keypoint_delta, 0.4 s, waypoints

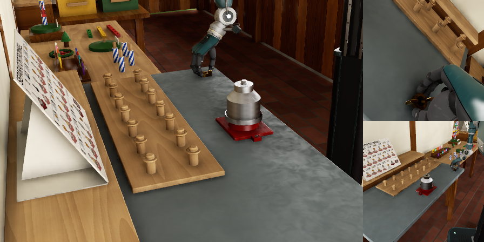R 63 598 1734, -1 100 1, -87 0 -50, 27, tips 15 24 124, 24 65 126, 6 65 125, -10 40 66, -21 40 59. Base. Camera 615, -2 42 91, 100 4 0

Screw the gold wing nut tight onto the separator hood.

R500496499486499493513499508t501509498i499495499m500495498r500500496l501501496 B500500500
